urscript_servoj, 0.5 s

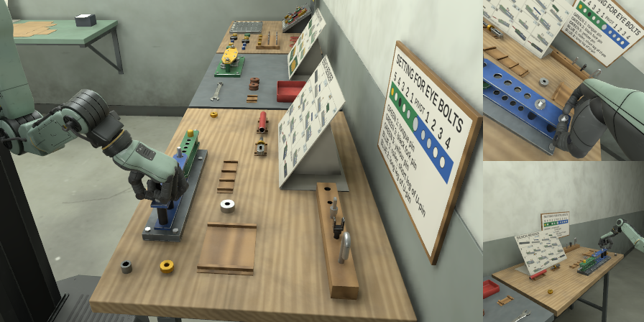R joints 31 -3 123 20 -89 -27, 484 -145 91, -1 2 -100, 100 3 -1, 9, tips 23 35 129, 24 73 130, 8 53 78, -13 50 69. Torso joints 740. Base. Camera 750 -856 626, -10 86 -50, 99 11 -1
servoj([0.5467, -0.0507, 2.1382, 0.3439, -1.5452, -0.4779])
rq_move(236)
set_thumb([0.023, 0.035, 0.129])
set_index([0.024, 0.073, 0.130])
set_middle([0.008, 0.053, 0.078])
set_ring([-0.013, 0.050, 0.069])
set_torso([0.740])
set_base([0.000, 0.000, 0.0000])

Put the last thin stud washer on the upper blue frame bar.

servoj([0.5460, -0.0501, 2.1362, 0.3429, -1.5442, -0.4779])
rq_move(209)
set_thumb([0.022, 0.030, 0.129])
set_index([0.022, 0.087, 0.130])
set_middle([0.008, 0.052, 0.085])
set_ring([-0.013, 0.049, 0.076])
set_base([0.000, 0.000, 0.0001])
